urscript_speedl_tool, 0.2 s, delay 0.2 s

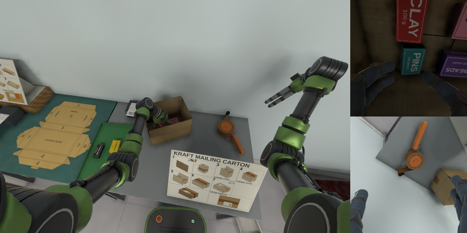R 496 549 510, -36 92 14, -76 -20 -61, 126, tips 0 -75 146, 12 74 147, -12 74 147. L -78 839 495, 8 97 -23, 95 0 32, 43, tips 0 31 145, 12 -30 147, -12 -30 147. Base. Camera 907, 0 81 59, 100 0 0

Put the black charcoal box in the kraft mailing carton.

speedl(in_tool([0.000, 0.000, 0.000, 0.00, 0.00, 0.00]), a=5) # right
rq_move(0) # right
set_thumb([0.000, 0.000, 0.000]) # right
set_index([0.000, 0.000, 0.000]) # right
set_middle([0.000, 0.000, 0.000]) # right
speedl(in_tool([-0.047, -0.017, -0.252, -0.03, 0.02, -0.09]), a=5) # left
rq_move(67) # left
set_thumb([0.000, 0.056, 0.001]) # left
set_index([0.000, -0.059, 0.000]) # left
set_middle([0.000, -0.057, 0.000]) # left
set_base([0.000, 0.000, 0.00])
